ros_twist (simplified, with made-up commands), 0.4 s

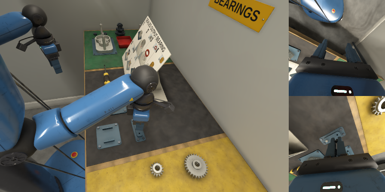R 335 -264 65, 0 0 -100, -67 -74 0, 9. L 205 216 99, 0 0 -100, 0 100 0, 60. Base. Camera 119 -483 537, 50 49 -71, 76 -64 9

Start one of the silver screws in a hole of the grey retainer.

right_twist: {linear: {x: -0.023, y: 0.127, z: 0.024}, angular: {x: 0.00, y: 0.00, z: 0.50}}
right_gripper: {position: 0.000}
left_twist: {linear: {x: 0.000, y: 0.000, z: 0.000}, angular: {x: 0.00, y: 0.00, z: 0.00}}
left_gripper: {position: 0.060}
cmd_vel: {linear: {x: 0.000, y: 0.000}, angular: {z: 0.000}}
